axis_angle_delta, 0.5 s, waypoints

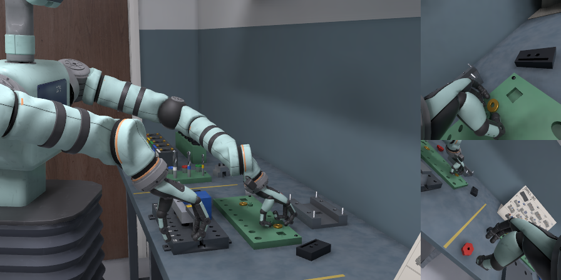R 427 -326 154, 0 0 -100, 97 26 0, 36, tips 13 15 105, 20 63 106, 5 64 105. L 626 71 16, 1 -16 -99, -95 -32 5, 20, tips 13 -17 90, 14 -62 91, 5 -37 62. Base. Camera 532 -1171 500, -6 98 -20, 100 6 -1

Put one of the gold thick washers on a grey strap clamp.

right position: 0.0 0.0 -0.1; gripper: 3.6; thumb: 0.0 0.0 0.0; index: 0.0 0.0 0.0; middle: 0.0 0.1 0.0
left position: 0.0 0.0 -0.1; rotation: 0.87 -0.50 0.00 0.4; gripper: 1.2; thumb: 0.1 -0.5 0.0; index: 0.1 0.7 0.0; middle: -0.1 0.0 0.0
base: 0.0 0.0 0.0
